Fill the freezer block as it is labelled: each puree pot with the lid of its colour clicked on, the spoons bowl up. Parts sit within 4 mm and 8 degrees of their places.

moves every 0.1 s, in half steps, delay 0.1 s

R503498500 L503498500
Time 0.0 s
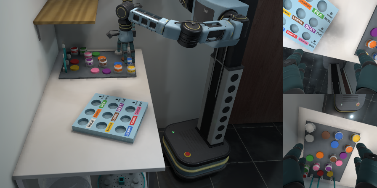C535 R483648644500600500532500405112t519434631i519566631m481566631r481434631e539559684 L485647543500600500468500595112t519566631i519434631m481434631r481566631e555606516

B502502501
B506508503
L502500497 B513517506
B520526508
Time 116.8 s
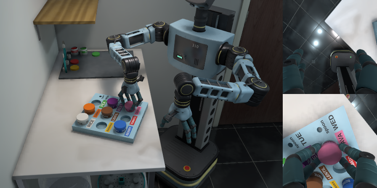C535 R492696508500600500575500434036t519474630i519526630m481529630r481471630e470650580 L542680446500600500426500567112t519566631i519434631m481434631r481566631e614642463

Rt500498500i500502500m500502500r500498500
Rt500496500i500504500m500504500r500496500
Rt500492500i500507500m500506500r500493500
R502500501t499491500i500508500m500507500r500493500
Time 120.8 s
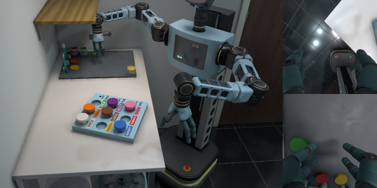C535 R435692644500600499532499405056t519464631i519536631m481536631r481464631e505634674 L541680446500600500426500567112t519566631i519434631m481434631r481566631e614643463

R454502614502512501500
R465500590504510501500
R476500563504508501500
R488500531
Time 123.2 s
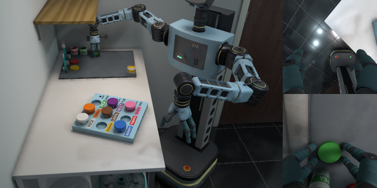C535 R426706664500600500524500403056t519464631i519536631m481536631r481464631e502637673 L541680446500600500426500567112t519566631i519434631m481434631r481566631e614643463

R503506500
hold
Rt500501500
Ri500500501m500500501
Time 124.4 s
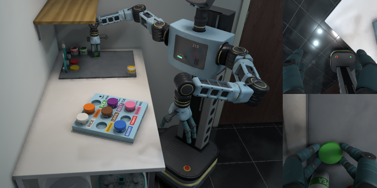C535 R427706664500600500524500403041t518472630i519530631m481529631r481473631e502638673 L542680446500600500426500567112t519566631i519434631m481434631r481566631e614643463

Rm500486497
Rt500508498i500486497
hold
hold
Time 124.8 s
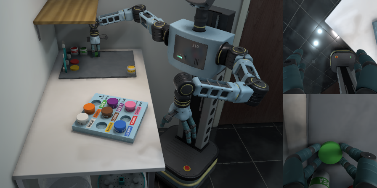C535 R427706664500600500524500403040t519473630i519529631m481529631r481473631e502638673 L542680446500600500426500567112t519566631i519434631m481434631r481566631e614643463

R502492501
R499478502
R486450502
R473428502
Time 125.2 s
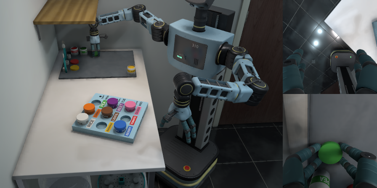C535 R426705665500600500524500403040t519473630i519529631m481528631r481474631e502637673 L541680446500600500426500567112t519566631i519434631m481434631r481566631e614643463

R455422503
R439430503
R422452505
R417472506
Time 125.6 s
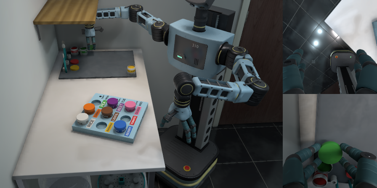C535 R418692665500600500524500403040t519473630i519529631m481528631r481474631e496637670 L541680446500600500426500567112t519566631i519434631m481434631r481566631e614643463

R429490506
R450496502
R476498501
R492498501
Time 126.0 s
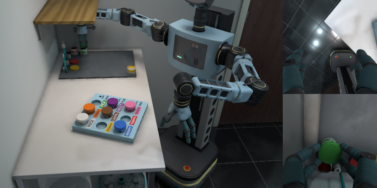C535 R406690666500600499524499403040t519473630i519529631m481528631r481474631e483639660 L541680446500600500426500567112t519566631i519434631m481434631r481566631e614643463

hold
hold
hold
R502508501t500509498i500483496m500483496r500516495
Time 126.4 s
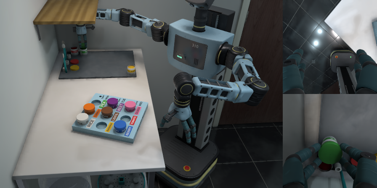C535 R405690666500600500524500403040t519473630i519529631m481528631r481474631e482640658 L541680446500600500426500567112t519566631i519434631m481434631r481566631e614643463

R503518502t500511497i500480495m500480494r500520494
R503526502t500512497
R502526501i500480495m500480494
R503524500
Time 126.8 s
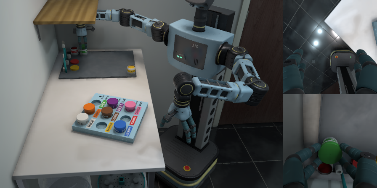C535 R405694666500600500524500403039t519473630i519528631m481528631r481474631e482640658 L541680446500600500426500567112t519566631i519434631m481434631r481566631e614643463

R503522500
R503520500
R503518500
R502524501
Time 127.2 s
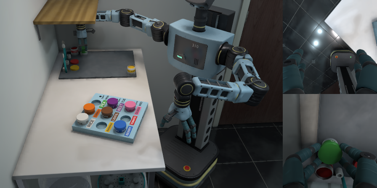C535 R405697666499600500524500403039t519473630i519528631m481528631r481474631e482640658 L542680446500600500426500567112t519566631i519434631m481434631r481566631e614642463

R502526501501500498500
R502526501
hold
R500516503
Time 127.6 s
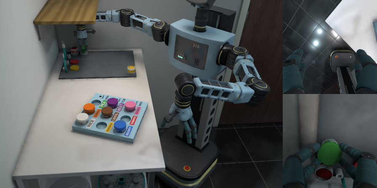C535 R405697666499600500523501403038t519473630i519527630m481527630r481473631e481640658 L542680445500600500426500567112t519566631i519434631m481434631r481566631e614642463

R500502503
R500484503
R502466501
R503458502i500480494
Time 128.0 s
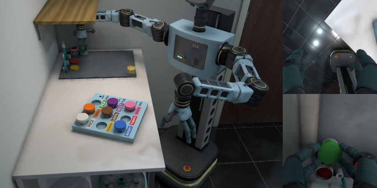C535 R405697666500600501524500403039t519473630i519528631m481527630r481473631e481640658 L541680446500600500426500567112t519566631i519434631m481434631r481566631e614643463

R506458499
R506472499
hold
hold
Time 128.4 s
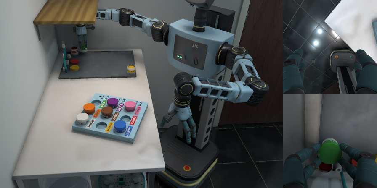C535 R405691666500600500524500403039t519473630i519528631m481527630r481473631e482639658 L541680446500600500426500567112t519566631i519434631m481434631r481566631e614643463

hold
R503496500
hold
hold
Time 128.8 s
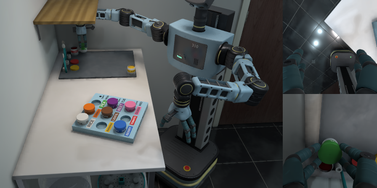C535 R405691666500600500524500403039t519473630i519528631m481527630r481473631e482639658 L541680446500600500426500567112t519566631i519434631m481434631r481566631e614643463

hold
R505498487500498500500
R511498470500496500500
R520500439500494500500e516502518
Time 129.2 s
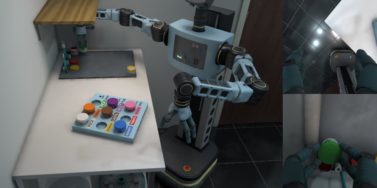C535 R405691665500600500524500403039t519473630i519528631m481527630r481473631e482639658 L541680446500600500426500567112t519566631i519434631m481434631r481566631e614643463

R528500413500492500500
R532500391499490502500
R537500379498488499500
R537498372498486499500
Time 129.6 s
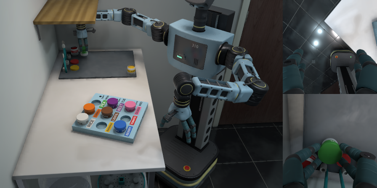C535 R409691650500600501529501404039t519473630i519528631m481527630r481473631e485639662 L541680446500600500426500567112t519566631i519434631m481434631r481566631e614643463

R537498369498486499500
R537498369497486500500
R538498370497486500500
R538498370497486500500
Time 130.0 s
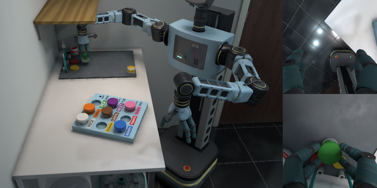C535 R415691628500600501537501407039t519473630i519528631m481527630r481473631e485639662 L541680446500600500426500567112t519566631i519434631m481434631r481566631e614643463

R538496370498486499500
R537498369498486499500
R538498370498486499500
R538498370498486499500
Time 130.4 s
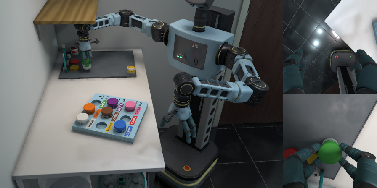C535 R421691606500600501544501410039t519473630i519528631m481527630r481473631e480640657 L541680446500600500426500567112t519566631i519434631m481434631r481566631e614643463

R540498371497488500500
R537496372499488502500
R539496373499488502500
R537494372500486500500e456514417
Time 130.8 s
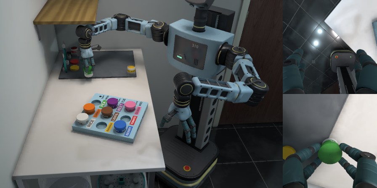C535 R428691584500600501551501414039t519473630i519528631m481527630r481473631e473643648 L541680446500600500426500567112t519566631i519434631m481434631r481566631e614643463

R540494371498486499500e459510410
R539490373498486499500
R540488374497488500500
R540484374499488502500
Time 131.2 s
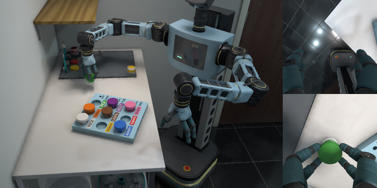C535 R434690562500600501558500418039t519473630i519528631m481527630r481473631e466646633 L541680446500600500426500567112t519566631i519434631m481434631r481566631e614643463

R540484374499488502500
R540484374499486502500
R542490375497486500500
R542494381497488500500
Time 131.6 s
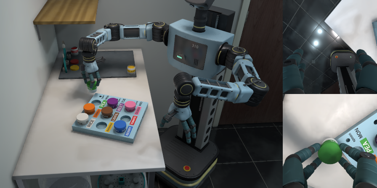C535 R440688540500600501564501423039t519473630i519528631m481527630r481473631e463647614 L541680446500600500426500567112t519566631i519434631m481434631r481566631e614643463

R541498390497488500500
R532500413499490502500
R523500442
R513500470
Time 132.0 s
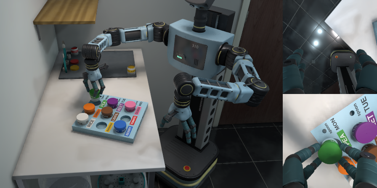C535 R447688522500600501569500427039t519473630i519528631m481527630r481473631e464646597 L541680445500600500426500567112t519566631i519434631m481434631r481566631e614643463

hold
hold
hold
hold
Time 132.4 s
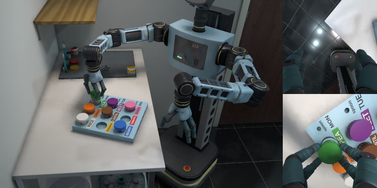C535 R448688519500600500569500428039t519473630i519528631m481527630r481473631e465646593 L541680446500600500426500567112t519566631i519434631m481434631r481566631e614643463

hold
R500498503
R499498504
hold
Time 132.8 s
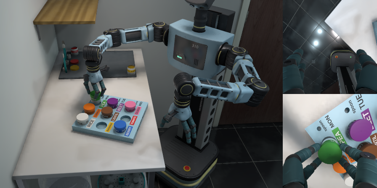C535 R447688519500600500569500428039t519473630i519528631m481527630r481473631e465646593 L541680446500600500426500567112t519566631i519434631m481434631r481566631e614643463

hold
hold
R503508502
R502516504
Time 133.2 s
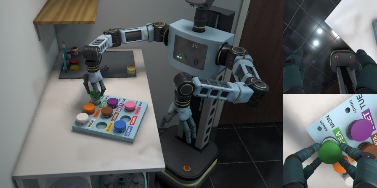C535 R447688519500600500569500428039t519473630i519528631m481527630r481473631e465646593 L541680446500600500426500567112t519566631i519434631m481434631r481566631e614643463

R500524503501498498500
R500528503
R502528501
R502526501
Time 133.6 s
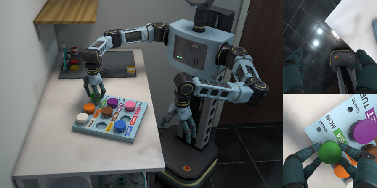C535 R447693520500600500569500428039t519473630i519528631m481527630r481473631e465648594 L541680446500600500426500567112t519566631i519434631m481434631r481566631e614643463

hold
R503506502
hold
hold
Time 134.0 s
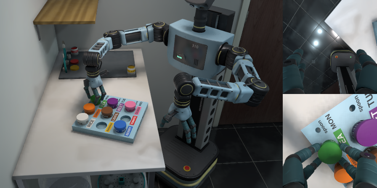C535 R447695520500600501570500428039t519473630i519528631m481527630r481473631e465649594 L541680446500600500426500567112t519566631i519434631m481434631r481566631e614643463

hold
Rt499509498i500484496m500485496r500515496
Rt500503500i500494499m500495499r500505499
Rt500499500i500501500m500501500r500499500
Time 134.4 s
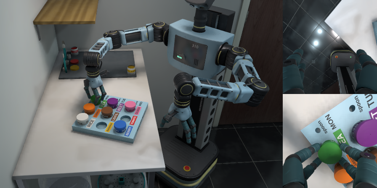C535 R447695520500600500570500428039t519473630i519528631m481527630r481473631e465649594 L541680446500600500426500567112t519566631i519434631m481434631r481566631e614643463

Rt500497500i500503500m500503500r500497500
Rt500495500i500505500m500505500r500496500
Rt500493500i500507500m500507500r500492500
Ri500507500
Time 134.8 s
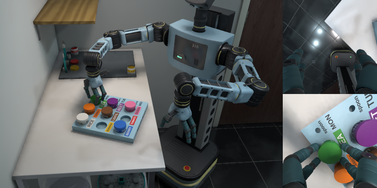C535 R447695520500600500570500428048t519468630i519532631m481531630r481470631e465649594 L541680446500600500426500567112t519566631i519434631m481434631r481566631e614643463

Ri500503500r500495500
Rr500498500
hold
hold
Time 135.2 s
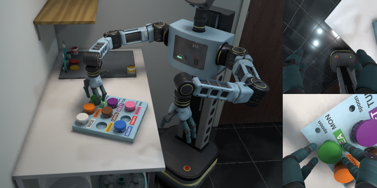C535 R447695520500600500570500428056t519464630i519536631m481536630r481464631e465649594 L541680446500600500426500567112t519566631i519434631m481434631r481566631e614643463

R502492501
R502482501
R502468501
R500456503
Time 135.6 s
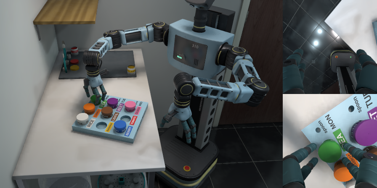C535 R447694520500600500570500428056t519464630i519536631m481536630r481464631e465649594 L541680446500600500426500567112t519566631i519434631m481434631r481566631e614643463

R500458503
R500466503
R502480501
hold
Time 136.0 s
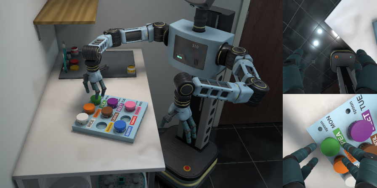C535 R447687520500600500570500428056t519464630i519536631m481536630r481464631e465646593 L542680446500600500426500567112t519566631i519434631m481434631r481566631e614643463

hold
hold
R497500513499500502500t499506500i500494500m500494500r500506500
R491502528495498503500t499501500i500498500m500498500r500502500
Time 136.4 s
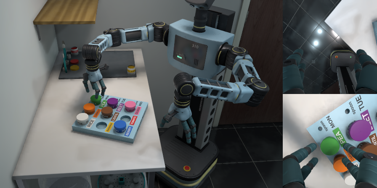C535 R447687520500600500570500428056t519464630i519536631m481536630r481464631e465646593 L541680446500600500426500567112t519566631i519434631m481434631r481566631e614643463

R481506554492496507500t500506500i500490499m500491499r500510499
R470510578491492508500i500495500m500495500r500505500
R461512602489490511500i500495501m500496501r500505501
R454512614487488513500t500504501i500496501m500496501r500504501
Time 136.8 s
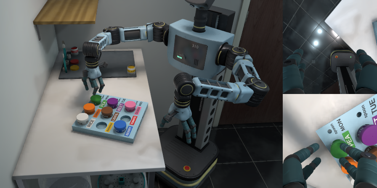C535 R443688529496600496572500430043t519470631i519529631m481529630r481471631e463647602 L541680446500600500426500567112t519566631i519434631m481434631r481566631e614643463

R453510621486488512500t500502500i500499500m500499500r500501500
R453508621486488512500t500506499i500491498m500491498r500509498
R453506621486488512500t500502500i500498500m500498500r500501500
R453502621486486512500t500505499i500492498m500493498r500508498
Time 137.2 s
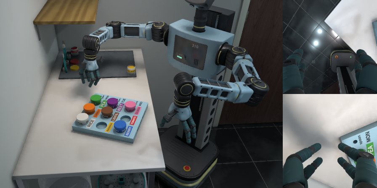C535 R435690549489599486577499436033t519475630i519524630m481524630r481476630e464647625 L541680446500600500426500567112t519566631i519434631m481434631r481566631e614643463

R452498623486486512500t500500501i500502501m500502501r500498501
R452496623486488512500
R451494621486488512500
R451492621486488512500
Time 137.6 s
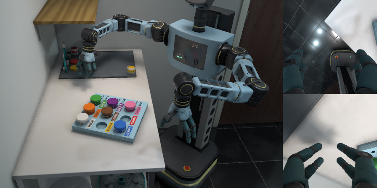C535 R426690569484596476581499442032t519476631i519524631m481524631r481476631e472644646 L541680446500600500426500567112t519566631i519434631m481434631r481566631e614643463

R452492620484488510500
R449490620484488510500e554480558
R448490619484486510500e550488547
R442490617483486512500e535500533
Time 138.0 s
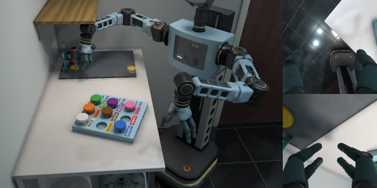C535 R417689590481592466586499448033t519475631i519525631m481525631r481475631e483639660 L541680446500600500426500567112t519566631i519434631m481434631r481566631e614643463

R435490612483486512500
R428490601481484511500
R423490579481484511500
R420490554484484510500
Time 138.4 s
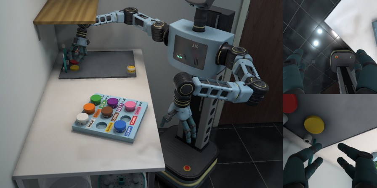C535 R405687608479586454590499456033t519475631i519525631m481525631r481475631e488639664 L541680446500600500426500567112t519566631i519434631m481434631r481566631e614643463

R433490527488488509500
R451492510493492505500
R476494501
R491496498499498502500
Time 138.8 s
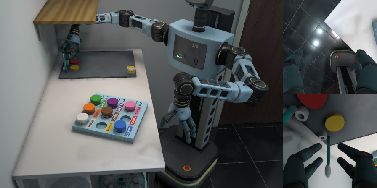C535 R394686613479582447593499463033t519475631i519525631m481525631r481475631e481641658 L541680446500600500426500567112t519566631i519434631m481434631r481566631e614643463

hold
R503498500
hold
hold
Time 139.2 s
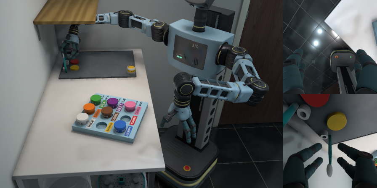C535 R393686613479582446593499464033t519475631i519525631m481525631r481475631e480641657 L541680446500600500426500567112t519566631i519434631m481434631r481566631e614643463

hold
hold
R504496498
hold
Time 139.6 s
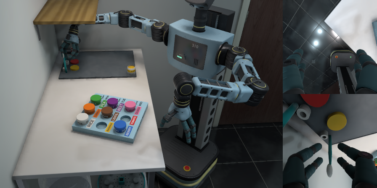C535 R393686613479582446593500464033t519475631i519525631m481525631r481475631e480641657 L541680446500600500426500567112t519566631i519434631m481434631r481566631e614643463

hold
hold
R498500486
R492502471502500501500
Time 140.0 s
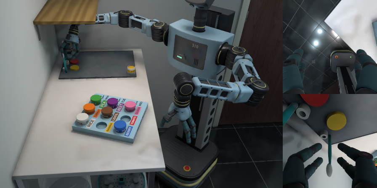C535 R393686613479582446593500463033t519475631i519525631m481525631r481475631e480641657 L541680446500600500426500567112t519566631i519434631m481434631r481566631e614643463

R484508452
R480512441
R482514442
R484512452
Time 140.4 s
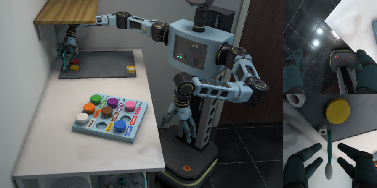C535 R390687605479582447593500464033t519475631i519525631m481525631r481475631e477642653 L541680446500600500426500567112t519566631i519434631m481434631r481566631e614643463

R492506471
hold
hold
R503498500
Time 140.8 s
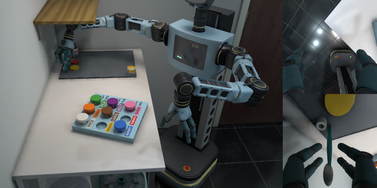C535 R388689600479582447593500464033t519475631i519525631m481525631r481475631e474643649 L541680446500600500426500567112t519566631i519434631m481434631r481566631e614643463

hold
hold
Rt500505500i500494500m500495500r500506500
hold
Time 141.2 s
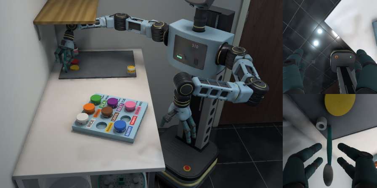C535 R388689600479582447593500463033t519476631i519525631m481525631r481476631e474643649 L541680446500600500426500567112t519566631i519434631m481434631r481566631e614643463

Rt500506500i500494500m500495500
Rt500506500i500494500m500495500r500506500
Rt500506500i500494500m500495500r500506500
Rt500506500i500494500m500495500r500506500
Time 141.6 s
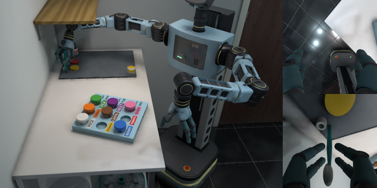C535 R388689600479582447593500463018t519483631i519517631m481519631r481483631e474643649 L541680446500600500426500567112t519566631i519434631m481434631r481566631e614643463

Rt500506500i500494500m500495500r500506500
Rt500506500i500494500m500495500r500506500
Rt500501500i500499500m500495500r500506500
Rm500495500r500506500
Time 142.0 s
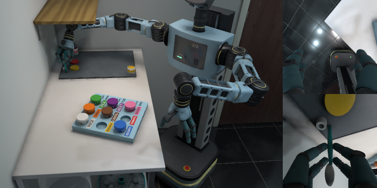C535 R388689600479582447593500463008t519489632i519513632m481513631r481490631e474643649 L541680446500600500426500567112t519566631i519434631m481434631r481566631e614643463

Rm500495500r500505500
Rm500495500
Rm500495500
Rt500504499i500494498m500497499r500504498
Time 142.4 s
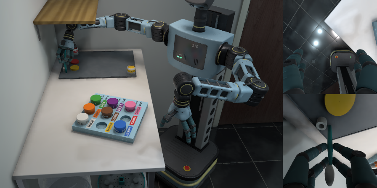C535 R388689600479582447593500463010t519488632i519513632m481508631r481494632e474643649 L541680446500600500426500567112t519566631i519434631m481434631r481566631e614643463

Rt500508497i500488496m500491496r500511495
Rt500512495i500483492m500486492r500516491
Ri500482492m500485492r500517491
Rt500512495i500482492m500485492
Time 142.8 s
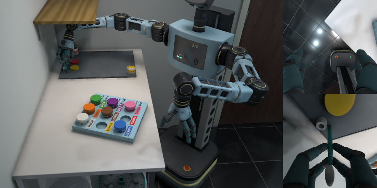C535 R388689600479582447593500463006t519490631i519512631m481507631r481496631e474643649 L541680446500600500426500567112t519566631i519434631m481434631r481566631e614643463

hold
hold
R503484500
R505472497
